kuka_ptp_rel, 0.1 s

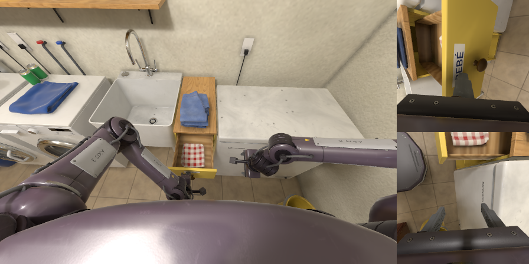R joints 85 64 -122 132 -51 -43 57, 351 -219 931, 34 -1 -94, 94 -3 34, 77. L joints 66 6 -145 101 -22 -81 75, 338 59 798, 73 -3 -68, -68 3 -74, 0. Torso joints 845. Base. Head 0 56. Camera 124 -1 1543, 56 0 -83, 0 -100 0

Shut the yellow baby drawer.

L: PTP_REL {A1 0.94, A2 -0.04, A3 0.07, A4 -0.87, A5 0.19, A6 1.72, A7 -0.27}
L: GRIP(0.2)
